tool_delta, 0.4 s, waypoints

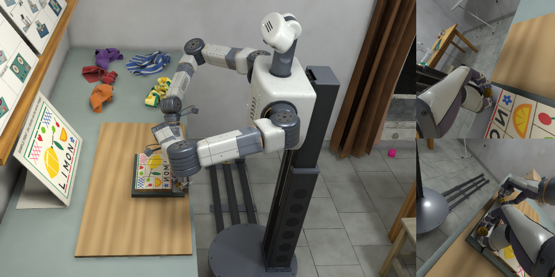R -40 1174 1404, 0 100 1, 28 1 -96, 17, tips 15 30 124, 25 62 125, 6 62 125, -10 42 56, -22 42 51. L -26 1174 1234, 0 100 0, -80 0 60, 17, tips 15 -30 124, 24 -62 125, 6 -63 125, -10 -42 56, -22 -42 51. Base. Camera 2029, 4 61 79, 100 -7 0

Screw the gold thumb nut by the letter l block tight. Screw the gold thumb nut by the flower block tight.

R501500500500501568485t504524491i497487495m500489495r500501499l500500500 L500500500500500568485t501482494i498509497m500507497r500499499l500500500 B500500500
